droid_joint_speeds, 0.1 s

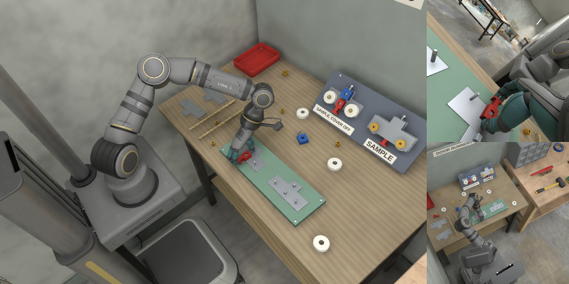R joints -28 59 -61 91 30 92 138, 389 -124 31, 0 0 -100, -100 0 0, 46, tips 14 8 105, 18 67 105, 4 67 105. Torso joints 541. Base. Camera 70 -662 891, 25 59 -77, 80 -57 -17

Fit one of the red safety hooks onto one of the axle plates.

[0.01, -0.01, -0.01, 0.00, -0.02, 0.01, -0.02, 0.39, 0.001, -0.025, 0.000, 0.000, 0.000, 0.000, 0.000, 0.000, 0.000, 0.000, 0.000, 0.000, 0.00]
